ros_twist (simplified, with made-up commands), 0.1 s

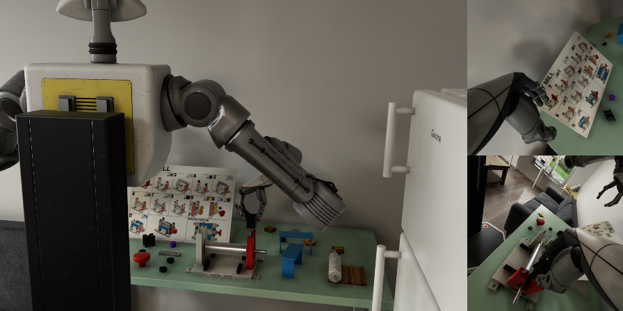R 428 -314 186, 0 0 -100, 2 100 0, 22, tips 15 31 134, 25 69 135, 7 69 135, -12 68 131. L 608 207 326, 0 0 -100, -84 55 0, 52, tips 13 -17 134, 25 -85 135, 6 -85 135, -11 -86 131. Base. Camera -1015 -509 707, 96 17 -21, 18 -98 1

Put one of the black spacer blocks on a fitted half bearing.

right_twist: {linear: {x: -0.001, y: 0.001, z: -0.046}, angular: {x: 0.00, y: 0.00, z: 0.00}}
right_gripper: {position: 0.007}
right_thumb: {thumb_x: 0.000, thumb_y: 0.000, thumb_z: 0.000}
right_index: {index_x: 0.000, index_y: 0.000, index_z: 0.000}
right_middle: {middle_x: 0.000, middle_y: 0.000, middle_z: 0.000}
right_ring: {ring_x: 0.000, ring_y: 0.000, ring_z: 0.000}
left_twist: {linear: {x: -0.023, y: -0.042, z: -0.092}, angular: {x: 0.03, y: 0.00, z: -0.68}}
left_gripper: {position: 0.044}
left_thumb: {thumb_x: 0.006, thumb_y: -0.067, thumb_z: -0.010}
left_index: {index_x: -0.005, index_y: 0.031, index_z: -0.005}
left_middle: {middle_x: 0.000, middle_y: 0.000, middle_z: 0.000}
left_ring: {ring_x: 0.000, ring_y: 0.000, ring_z: 0.000}
cmd_vel: {linear: {x: 0.000, y: 0.000}, angular: {z: 0.00}}
